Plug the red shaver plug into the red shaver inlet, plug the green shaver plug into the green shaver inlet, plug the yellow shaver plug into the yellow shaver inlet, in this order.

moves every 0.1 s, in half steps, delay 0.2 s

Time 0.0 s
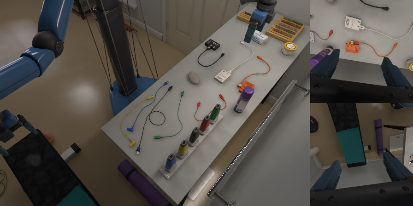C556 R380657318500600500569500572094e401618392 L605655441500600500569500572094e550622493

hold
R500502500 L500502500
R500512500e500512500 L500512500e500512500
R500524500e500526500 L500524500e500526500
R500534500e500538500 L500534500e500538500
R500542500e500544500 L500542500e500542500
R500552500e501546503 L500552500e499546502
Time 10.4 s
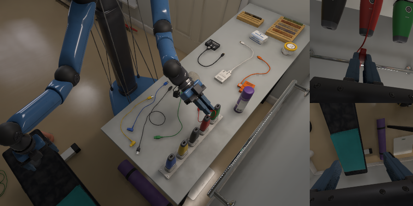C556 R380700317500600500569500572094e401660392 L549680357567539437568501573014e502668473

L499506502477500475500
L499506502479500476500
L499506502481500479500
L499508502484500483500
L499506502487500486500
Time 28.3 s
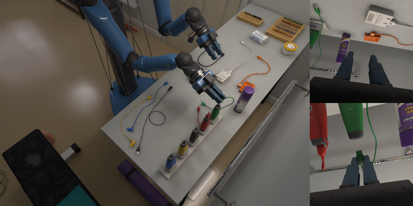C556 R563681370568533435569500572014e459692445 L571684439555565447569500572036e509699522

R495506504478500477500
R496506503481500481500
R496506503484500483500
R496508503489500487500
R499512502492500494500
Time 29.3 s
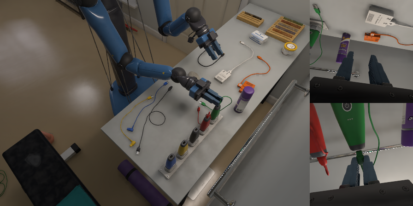C556 R563685371573500431569500573014e451697450 L571684439555565447569500572036e509699522

R498500499
hold
R498498499
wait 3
R500504500
R502508501497500501500
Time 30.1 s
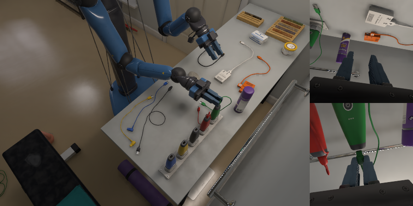C556 R562685371572500431569500572014e451697450 L571684439555565447569500572036e509699522

R502510501
R499508502500500500500
R499510502502500501500
R500514500
R500514500
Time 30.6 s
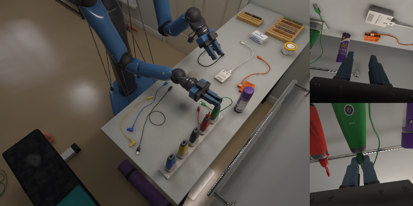C556 R562686371572500431569501572014e451697450 L571684439555565447569500572036e509699522

R500512500503500504500
hold
hold
R500514500
R500520500504500502500
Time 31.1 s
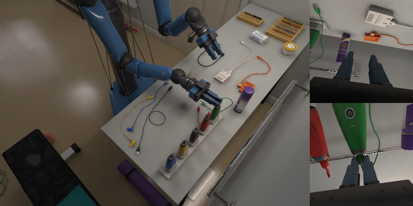C556 R562687371572500431569501572014e451697450 L571684439555565447569500572036e509699522

R500526500504500505500
R500532500
R498536499506500505500
R498532499506500505500
R500532500
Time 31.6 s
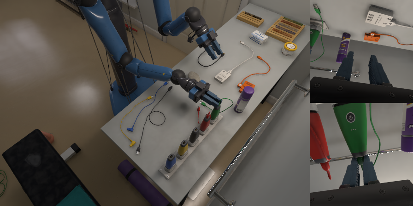C556 R562689371573500431569500573014e451697450 L571684440555564447569500572036e509699522

R500530500
R500522500504500505500
R500512500503500504500
R500504500500500500500
R500496500
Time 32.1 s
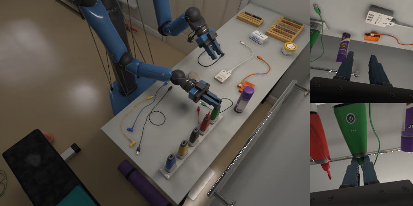C556 R562689371573500431569501573014e451697450 L571684439555565447569500572036e509699522

R500494500500500500500
hold
hold
R500500500
R500504500500500500522
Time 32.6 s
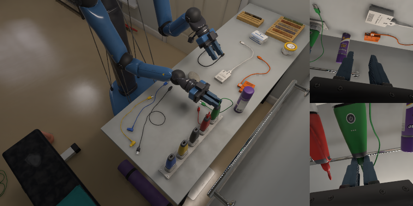C556 R562689371573500431569500573014e450697451 L572684439555565447569500572036e509699522

hold
hold
hold
hold
hold
